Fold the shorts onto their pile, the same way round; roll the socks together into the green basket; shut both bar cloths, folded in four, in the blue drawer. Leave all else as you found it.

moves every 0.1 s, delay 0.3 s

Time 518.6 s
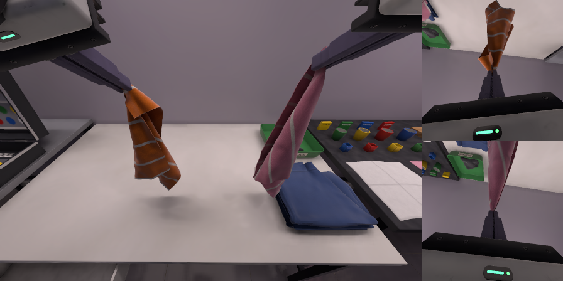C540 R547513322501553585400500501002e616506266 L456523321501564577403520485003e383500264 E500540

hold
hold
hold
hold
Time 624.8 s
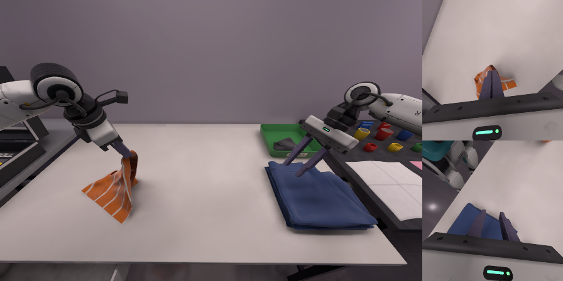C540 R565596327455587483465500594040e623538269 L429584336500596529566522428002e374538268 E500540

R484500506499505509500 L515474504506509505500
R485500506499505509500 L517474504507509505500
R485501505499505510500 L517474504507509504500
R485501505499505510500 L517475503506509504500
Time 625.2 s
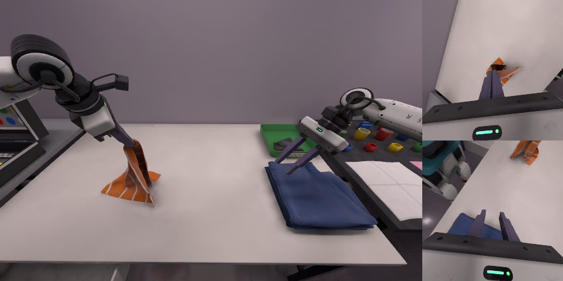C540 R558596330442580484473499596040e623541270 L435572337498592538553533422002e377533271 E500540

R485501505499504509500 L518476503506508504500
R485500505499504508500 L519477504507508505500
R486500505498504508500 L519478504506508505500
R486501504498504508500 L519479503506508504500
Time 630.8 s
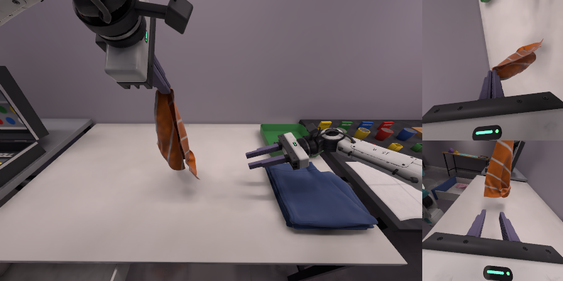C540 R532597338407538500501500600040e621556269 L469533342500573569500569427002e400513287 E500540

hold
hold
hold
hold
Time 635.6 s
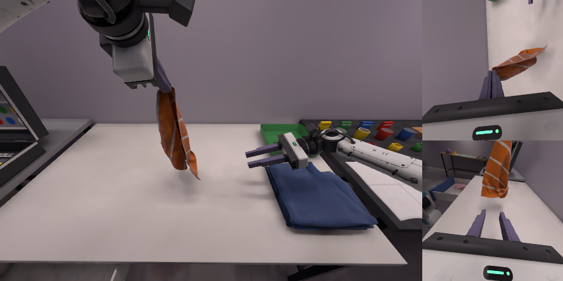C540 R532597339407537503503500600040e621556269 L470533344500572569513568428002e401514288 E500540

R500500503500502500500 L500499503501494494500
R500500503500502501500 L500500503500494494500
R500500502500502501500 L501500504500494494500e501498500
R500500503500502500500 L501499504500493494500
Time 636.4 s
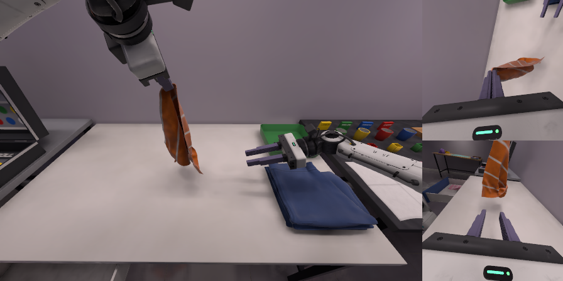C540 R532598342407537508509500600040e621556268 L470532347500572569538564433002e402514288 E500540

R500501503500502501500 L501500504500493493500
R501500504500502501500 L501500504500493493500
R500500504500502500500 L501499504500493493500
R499500503500502500500 L500499504500493493500
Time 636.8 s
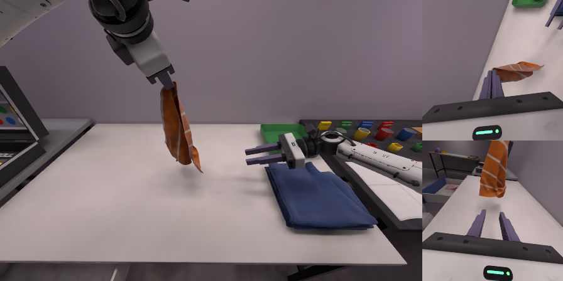C540 R532598344407536511512500599040e621557268 L470532349500572569553559439002e403515289 E500540

R500501503500502500500 L500499504500493493500
R501501503500503500500 L500499504500493493500
R500500503 L501499504500493493500
R500500503500502501500 L500500504501493494500
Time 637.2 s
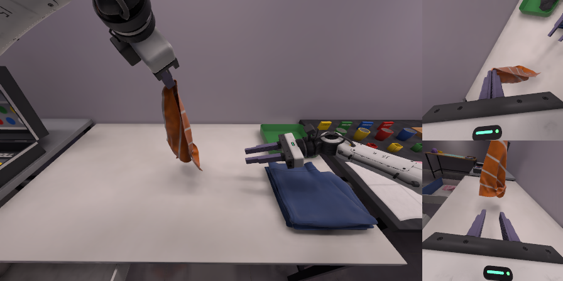C540 R532598345408536514515500599040e621557268 L470532350500572569564553444002e403515290 E500540

R500500504500502501500 L500500504501493494500
R500501503500502500500 L501500504500493494500
R500500503501502500500 L501499504500494494500
R500500503 L500499503500494494500
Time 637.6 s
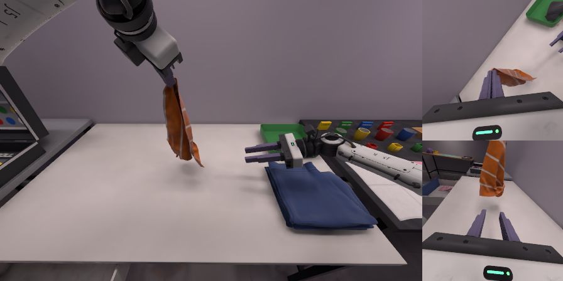C540 R532598347408535517519500598040e621557267 L470532352500572570575546453002e404516290 E500540

R500500503500502501500 L500499503500494494500
R499500503 L501499503500494494500
R500500503500502500500 L501499503500494494500
R500500503 L500500503500495495500
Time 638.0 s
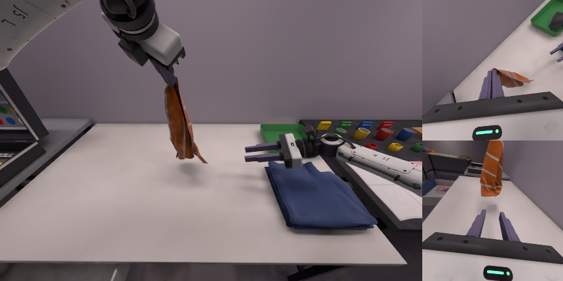C540 R532598348408535520521500598040e622557267 L471531354500572570583539459002e405517291 E500540

R500500502500502500500 L500500503500495495500
R500500502 L500499503500495495500
R500500502500501500500 L500499503501495495500
R500500503500501500500 L500500503501495495500
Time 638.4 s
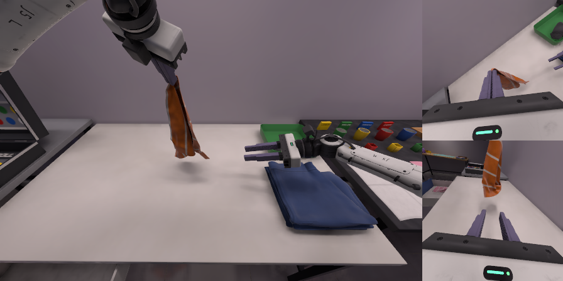C540 R532598349409534522524500597040e622558267 L471531355500572569589531467002e406517292 E500540

R500500503500502501500 L500500503500495496500
hold
L501500500500499499500
hold
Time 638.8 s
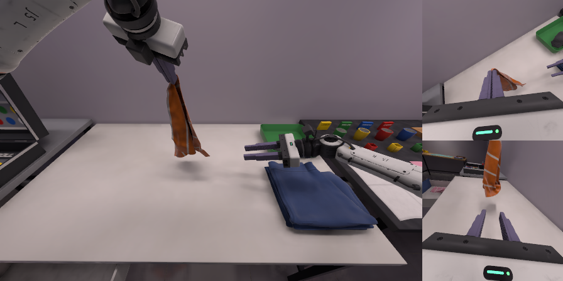C540 R532598350409534524525500597040e622558267 L471531357500572570593525474002e406518292 E500540

hold
hold
hold
hold
hold
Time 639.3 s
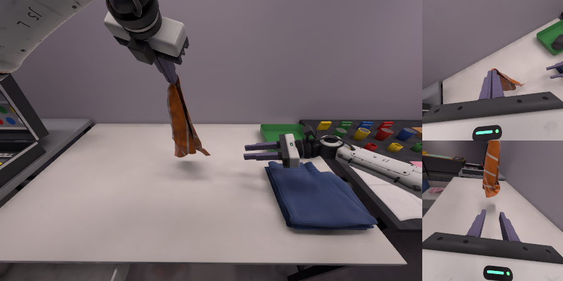C540 R532598350409534525526500596040e622558266 L471531357500572570594524475002e407518292 E500540

hold
hold
R492496494502501498505
R485492489505502496500
R481491488507502496500
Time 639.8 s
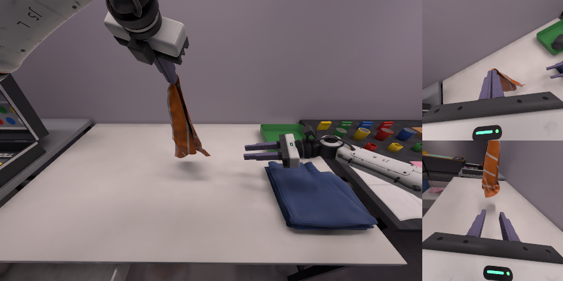C540 R532598350409534525526500596040e622558266 L471531357500572570594524475002e407518292 E500540

R481492490507502496500
R479493492507503496500
R478495493508503496500
R477496494508503496500
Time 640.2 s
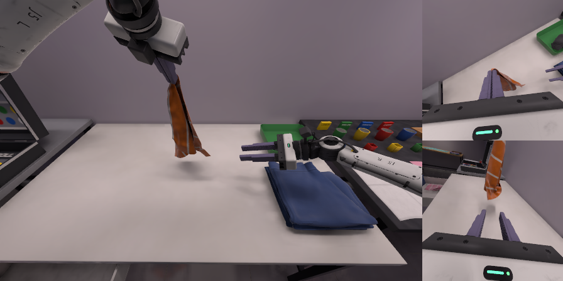C540 R527596347411536529528493596045e624556264 L471531357500572570594524475002e407518292 E500540

R477497497508503495500e496483512
R478499499507503496500e493480516
R480500500506502497500
R481503503503501498500
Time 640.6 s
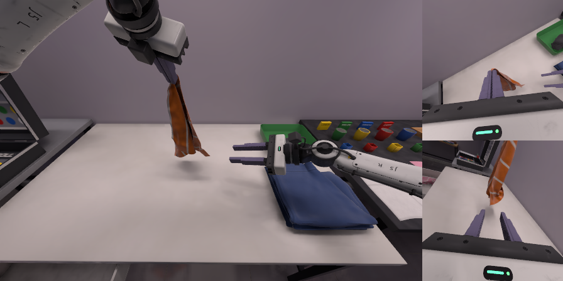C540 R517593344415538537532480593045e624552265 L471531357500572570594524475002e407518292 E500540

R483506506 L500500500
R485509509
R487509510
R492505507
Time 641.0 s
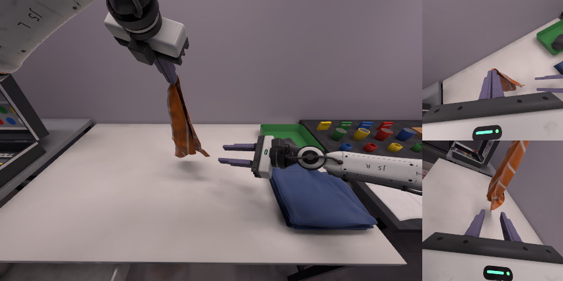C540 R508594344418538543534470589045e620544272 L471531357500572570594524475002e407518292 E500540

hold
hold
hold
hold
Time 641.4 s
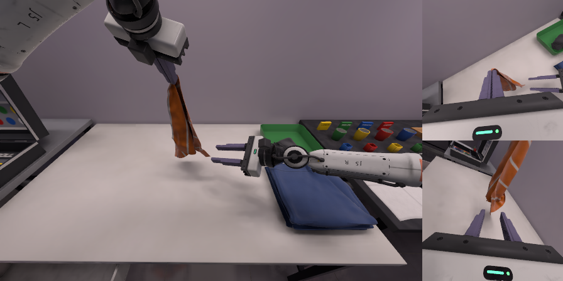C540 R502597347418538543533470589045e615545278 L471531357500572570594524475002e407518292 E500540

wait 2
R496502501
R492504503
R489506505
R488506505
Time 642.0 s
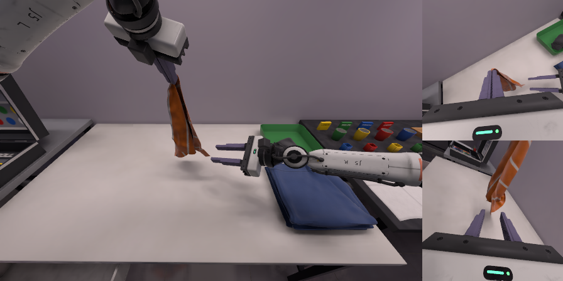C540 R502597347418538543534470589045e615545278 L471531357500572570594524475002e407518292 E500540

R487506504501500500500
R488505505
R489505505
R491505503
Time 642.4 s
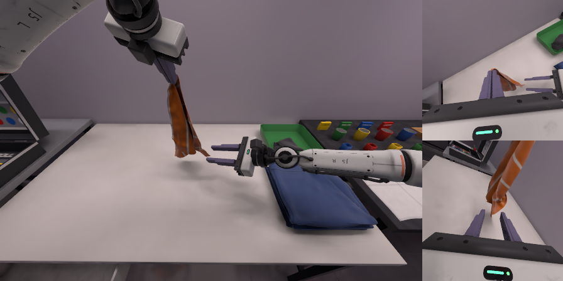C540 R497599349418538543533470589045e611545282 L471531357500572570594524475002e407518292 E500540

R495503502
hold
hold
hold
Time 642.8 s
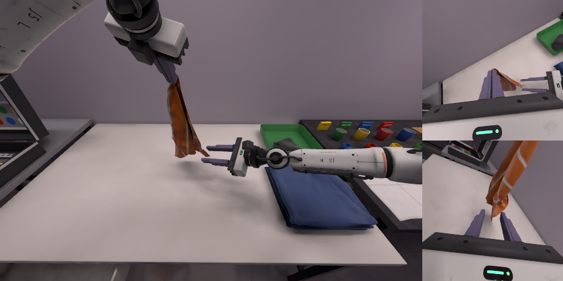C540 R493602351418538543533470589045e607546286 L471531357500572570594524475002e407518292 E500540

R500500500500500500460
R500500500500500500460
R500500500500500500460
hold
hold
R500500500500500500472
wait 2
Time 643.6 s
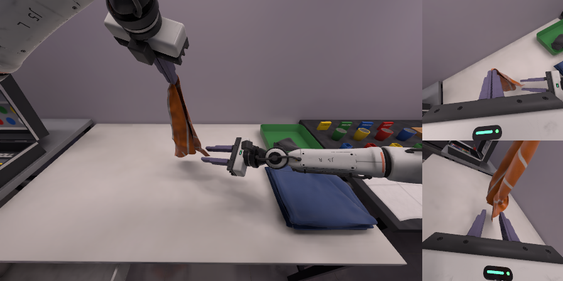C540 R492602351418538544533470589017e606546286 L471531357500572570594524475002e407518292 E500540

hold
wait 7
R503493503500501497500 L496496503500503502500
R507487507501501494500 L492493507500507504500
R509485509501501492500 L489493508501508505500
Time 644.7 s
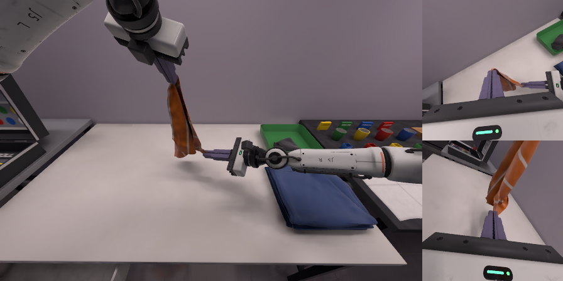C540 R492602351418538544533470589002e606546286 L471531357500572570594524475002e407518292 E500540

R510485509501502492500 L489494508501508505500
R511484509501502491500 L490495508501508506500
R511483509501502491500 L489496508501508506500
R511482510502502491500 L488498508501509506500
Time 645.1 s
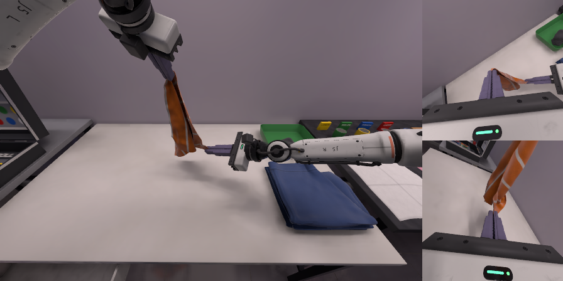C540 R495596354423544545532466588002e603528288 L468529360503571570589530466002e404518291 E500540

R511482510502502490500 L487499509501510506500
R512481511502502490500 L486500510501510506500
R513480512502502490500 L485500509500510507500
R513480512502502490500 L486502509500510507500
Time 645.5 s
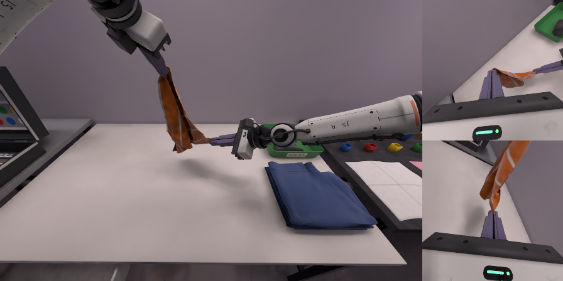C540 R500588358430553549530459586002e596509287 L462528363505571570581538455002e400519289 E500540

R513479512502502489500 L486504510501511507500
R513478512502502489500 L486507510501511507500
R513477512502502489500e484478489 L487508510501511507500
R514478512502503489500e487482490 L489510509501511508500
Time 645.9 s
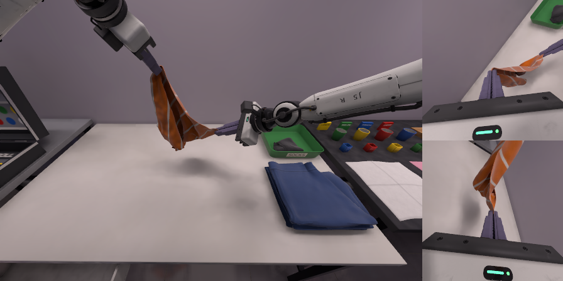C540 R506580363440561552526453584002e589495282 L456528367509571569569546444002e396520286 E500540

R514478512502503488500 L491511509501512508500
R513478512502502489500 L493511510501511507500
R513478512502502489500 L494512510501511507500
R513479512502502490500e493494496 L498512509501511507500
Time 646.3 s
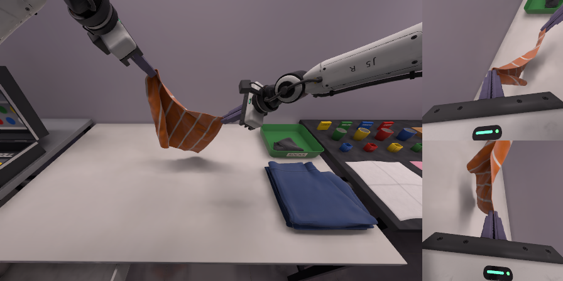C540 R512570368453568556520447582002e583487278 L451532372513572569552554434002e392523285 E500540

R513480511502502490500e497498499 L500511508501510507500
R512481511502502490500e498499500 L501509508501510507500
R511481511502502490500e497500501 L501509508501510507500
R510482510501502491500e497501502 L501508508500509506500
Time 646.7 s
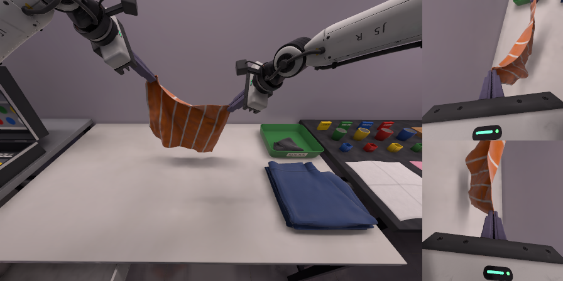C540 R518560374466573559514442580002e581484276 L449537376516572567534560427002e392526285 E500540

R510483510501502492500e497502503 L502507507500509506500
R510484509502501492500e498502503 L504506507501508506500
R510485508502501492500e498503503 L505505507501508505500
R510484509502502492500e497503504 L505504507501508505500
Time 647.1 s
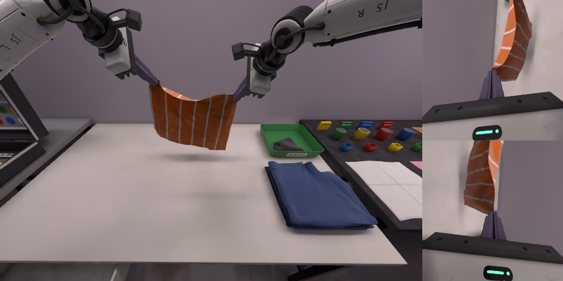C540 R523552378479576561508439579002e579484277 L449541379519574565517562424002e393527286 E500540

R509486508502502493500e497504505 L505504506501507505500
R505492505501501496500 L504502504500504503500
hold
R500499500
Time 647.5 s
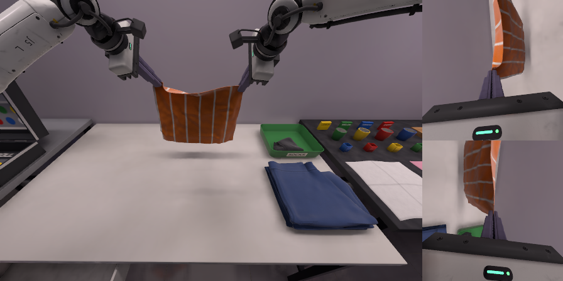C540 R527545382489576564502436577002e578486279 L452543382521575563502564423002e396527288 E500540

L500500499
hold
hold
hold
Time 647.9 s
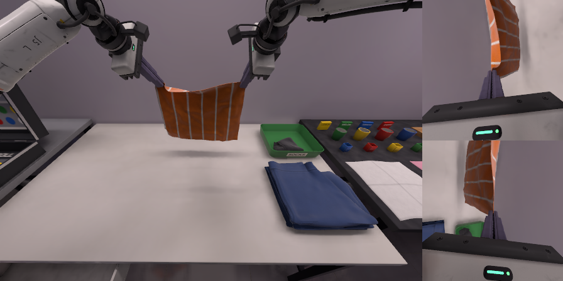C540 R528543383491576564501436577002e578486279 L452543383521575563500564423002e396526288 E500540

hold
hold
hold
hold
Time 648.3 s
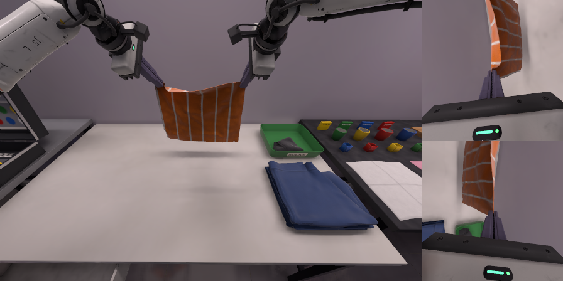C540 R528543383491576564501436577002e578486279 L452543383521575563500564423002e396527288 E500540

hold
hold
hold
hold
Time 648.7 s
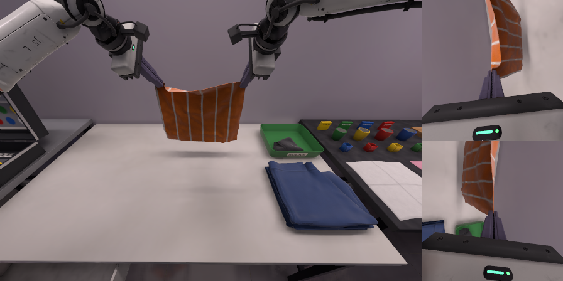C540 R528543383491576564501436577002e578486279 L452543383521575563500564423002e396527288 E500540

hold
hold
hold
hold
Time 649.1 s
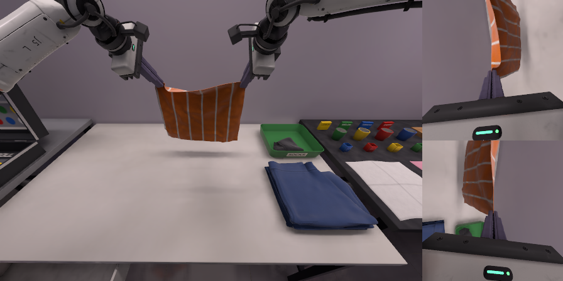C540 R528543383491576564501436577002e578486279 L452543383521575563500564423002e396527288 E500540

hold
hold
hold
hold
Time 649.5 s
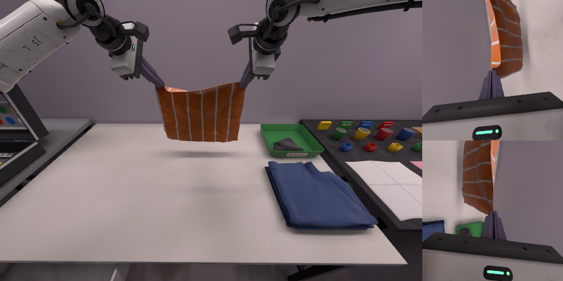C540 R528543383491576564501436577002e578486279 L452543383521575563500564423002e396527288 E500540

hold
hold
hold
R498507507e499508508 L497507507501501500500
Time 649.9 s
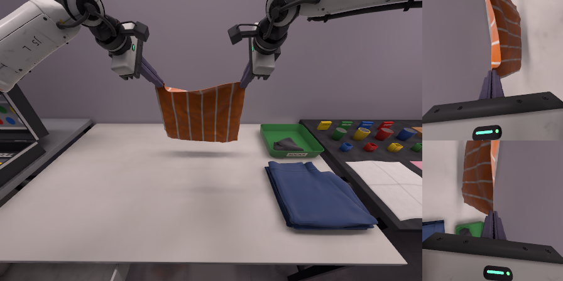C540 R528543383491576564501436577002e578486279 L452543383521575563500564423002e396527288 E500540

R496514514501499499500e498515515 L494513514
R494517516e498518516 L492517516501501499500
R494516513502500500500e499517513 L493517513
R495515510 L493515509501500499500
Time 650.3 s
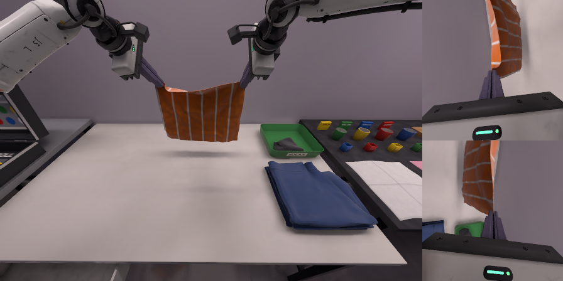C540 R527545385492576564501436577002e577489283 L451545385521574563499565424002e396528289 E500540

R496515508502500500500 L495515507501500499500
R497517506e500509507 L495516506502501499500
R498517504501499500500e504512507 L496518504
R499517501e504510505 L498517501
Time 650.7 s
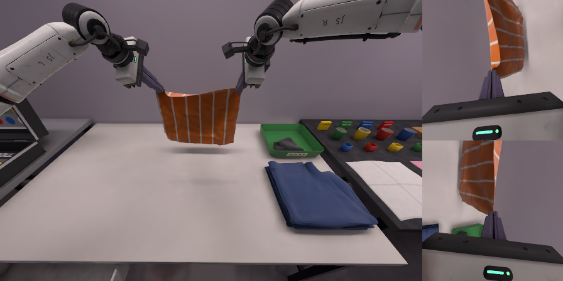C540 R525551390492575565500435576002e577494286 L449551390523574564500565424002e396531289 E500540

R499517498500500500500 L500517499499501500500
R500517494498500500500 L500517495498500500500
R500518490497500500500 L499519490497500500500
R501518487497500500500 L500518486497500500500
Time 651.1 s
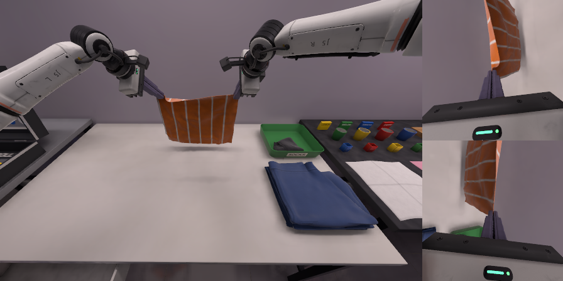C540 R524559391491575566500434575002e577499289 L447559392524572565500567425002e394535288 E500540

R501518485497500500500 L500518484497500500500
R500518483496500500500e507503500 L500518484496500500500
R500517483496500499500e509508502 L500517485496501500500
R500516483496500499500 L500517484496501500500
